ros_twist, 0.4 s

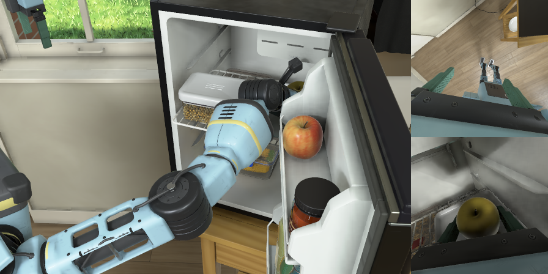R 779 -276 1285, 86 11 -50, 12 -99 -1, 79. L 351 252 1430, 0 0 -100, 0 -100 0, 110. Camera 15 -830 1906, 49 61 -62, 75 -66 -4

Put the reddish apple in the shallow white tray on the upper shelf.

right_twist: {linear: {x: -0.021, y: -0.001, z: 0.036}, angular: {x: 0.00, y: 0.00, z: 0.00}}
right_gripper: {position: 0.086}
left_twist: {linear: {x: 0.000, y: 0.000, z: 0.000}, angular: {x: 0.00, y: 0.00, z: 0.00}}
left_gripper: {position: 0.110}
